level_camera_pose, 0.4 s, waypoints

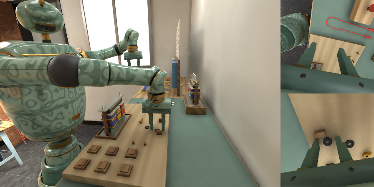R 52 303 502, 0 100 1, -97 0 22, 37. L -45 110 885, 0 100 -1, 98 -1 -22, 48. Base. Camera 348, -2 29 96, 100 7 0
R513576375500600501403500522037 L489528471500600499598499478048 B500500500

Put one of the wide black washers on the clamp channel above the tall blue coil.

R513578375
